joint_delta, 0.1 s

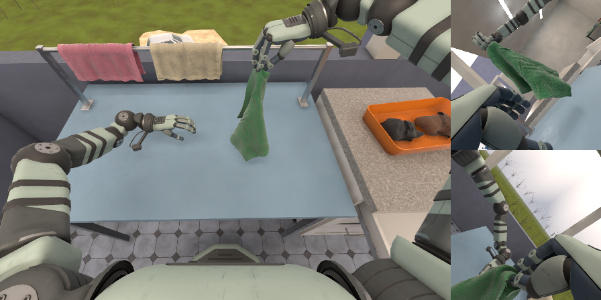R joints 127 37 57 77 0 -67 -81, 521 -81 1212, -3 42 -91, -12 90 42, 2, tips 12 29 105, 18 43 106, 2 44 108, -10 39 103. L joints 80 39 51 58 -53 -62 -76, 535 139 935, 1 -69 -72, 0 72 -69, 56, tips 12 -5 105, 18 -74 105, 4 -74 105, -11 -73 102. Torso joints 755. Base. Head 0 57. Camera 125 1 1475, 54 0 -84, 0 -100 0

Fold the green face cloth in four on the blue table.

R494482500473486443484498t506539478i496474485m502484490r500499500 L516510475527494514494499t500500500i500500500m500501500r500500500 B500500500
